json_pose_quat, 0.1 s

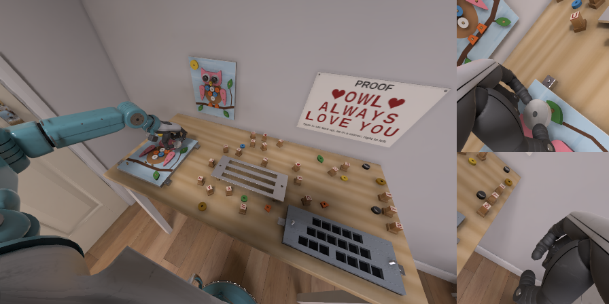R 329 -473 166, 0 0 -100, 99 -17 0, 9, tips 18 29 106, 18 64 108, 7 43 74. L 520 426 65, -1 0 -100, -96 26 0, 19, tips 17 -23 107, 17 -70 108, 7 -45 63. Base. Head 23 46. Camera 159 31 521, 64 27 -72, 39 -92 0
{"right": {"position": [0.329, -0.473, 0.166], "rotation": [0.002, 0.765, 0.644, 0.000], "gripper": 0.009, "thumb": [0.018, 0.029, 0.106], "index": [0.018, 0.064, 0.108], "middle": [0.007, 0.043, 0.074]}, "left": {"position": [0.520, 0.426, 0.065], "rotation": [0.003, 0.606, -0.795, -0.001], "gripper": 0.019, "thumb": [0.017, -0.023, 0.107], "index": [0.017, -0.070, 0.108], "middle": [0.007, -0.045, 0.063]}, "base": [0.000, 0.000, 0.000], "head": [0.398, 0.800]}

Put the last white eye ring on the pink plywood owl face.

{"right": {"position": [0.330, -0.474, 0.167], "thumb": [0.018, 0.030, 0.106], "index": [0.018, 0.065, 0.108]}, "left": {"position": [0.543, 0.468, 0.060], "rotation": [-0.002, 0.628, -0.778, -0.001], "gripper": 0.004, "thumb": [0.017, -0.028, 0.105], "index": [0.018, -0.064, 0.106], "middle": [0.007, -0.044, 0.064]}, "head": [0.397, 0.800]}
